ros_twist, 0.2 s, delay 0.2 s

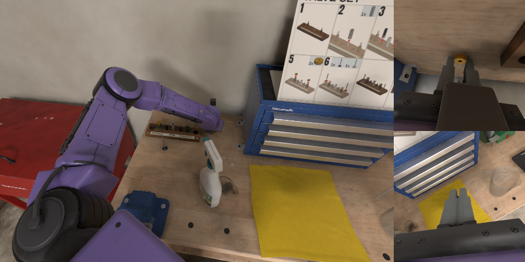R 462 -227 1272, 76 7 -64, 9 -100 -1, 4. L 656 319 901, 55 13 -83, -24 97 0, 20. Base. Head 35 48. Camera 115 45 1546, 55 38 -74, 57 -82 0

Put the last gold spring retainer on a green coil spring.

right_twist: {linear: {x: 0.000, y: 0.000, z: 0.000}, angular: {x: 0.00, y: 0.00, z: 0.00}}
right_gripper: {position: 0.004}
left_twist: {linear: {x: -0.008, y: 0.000, z: 0.133}, angular: {x: 0.00, y: 0.00, z: 0.04}}
left_gripper: {position: 0.015}
cmd_vel: {linear: {x: 0.000, y: 0.000}, angular: {z: 0.00}}
head: {pan: 0.00, tilt: 0.00}
